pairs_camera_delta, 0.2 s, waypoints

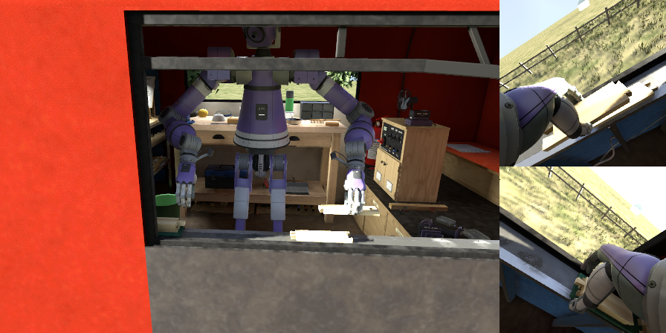R -227 125 1213, -1 96 28, -5 28 -96, 68, tips 15 5 125, 21 89 126, 5 88 126, -12 88 122. L 363 147 1186, -12 95 27, 6 -27 96, 50, tips 15 -25 123, 20 -91 126, 4 -90 125, -12 -90 121. Base. Camera 1293, 1 -96 -28

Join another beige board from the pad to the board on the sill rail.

R: position x=+0 y=+0 z=+0 grip=-1 thumb thumb_x=+0 thumb_y=+0 thumb_z=+0 index index_x=+0 index_y=+0 index_z=+0 middle middle_x=+0 middle_y=+0 middle_z=+0 ring ring_x=+0 ring_y=+0 ring_z=+0 | L: position x=-1 y=-1 z=+0 grip=-15 thumb thumb_x=+1 thumb_y=-26 thumb_z=-9 index index_x=+0 index_y=+15 index_z=+0 middle middle_x=+0 middle_y=+10 middle_z=-1 ring ring_x=+0 ring_y=+4 ring_z=+0 | base forward=+0 left=+0 turn_left=+0.0
